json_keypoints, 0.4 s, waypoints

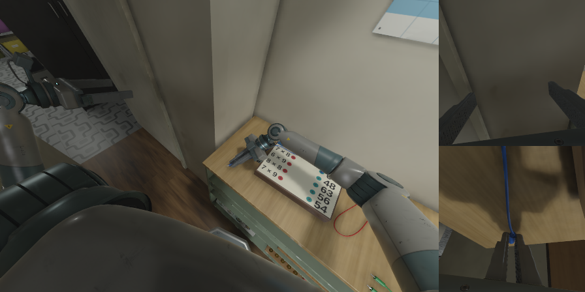R 489 118 830, -43 56 -71, -79 -61 0, 11. L 418 562 1173, 91 -22 -36, -22 -97 4, 128. Base. Camera 122 33 1471, 55 24 -80, 40 -92 0
{"right": {"points": [540.4, 50.9, 915.1, 501.0, 127.7, 830.2, 476.3, 108.5, 830.1]}, "left": {"points": [308.9, 588.5, 1216.4, 401.3, 489.9, 1176.2, 434.1, 634.1, 1170.5]}, "base": [0.0, 0.0, 0.000]}

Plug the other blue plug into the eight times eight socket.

{"right": {"points": [526.3, 24.8, 1013.8, 503.2, 87.4, 913.5, 488.2, 74.4, 910.9]}, "left": {"points": [308.5, 588.2, 1216.5, 401.0, 489.7, 1176.3, 433.8, 633.9, 1170.7]}, "base": [0.0, -0.2, 0.000]}
